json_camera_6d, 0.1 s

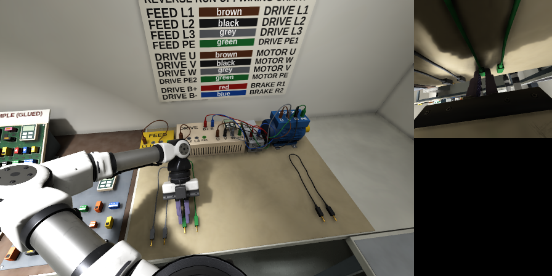R -73 259 587, 9 100 -2, 99 -9 10, 11. Base. Head -6 43. Camera 609, 0 -73 -69
{"arm": {"position": [-0.073, 0.259, 0.587], "rotation": [-0.097, 0.025, 0.995, 0.991, -0.093, 0.099], "gripper": 0.011}, "base": [0.000, 0.000, 0.000], "head": [-0.099, 0.759]}

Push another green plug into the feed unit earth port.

{"arm": {"position": [-0.074, 0.252, 0.584], "rotation": [-0.094, 0.003, 0.996, 0.991, -0.092, 0.094], "gripper": 0.000}, "base": [0.000, 0.000, 0.000], "head": [-0.099, 0.759]}
